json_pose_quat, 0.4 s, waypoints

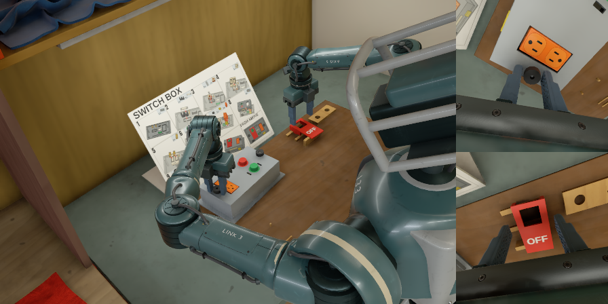R 588 -339 73, 0 0 -100, -10 -100 0, 65. L 542 75 92, 0 0 -100, -92 -39 0, 30. Base. Camera -182 577 957, 61 -47 -64, -68 -72 -12
{"right": {"position": [0.588, -0.339, 0.073], "rotation": [0.002, -0.999, 0.048, 0.002], "gripper": 0.065}, "left": {"position": [0.542, 0.075, 0.092], "rotation": [0.001, 0.833, -0.553, -0.002], "gripper": 0.030}, "base": [0.000, 0.000, 0.000]}

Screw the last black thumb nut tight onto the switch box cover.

{"left": {"position": [0.543, 0.074, 0.092], "rotation": [0.001, 0.694, -0.720, -0.002], "gripper": 0.016}}
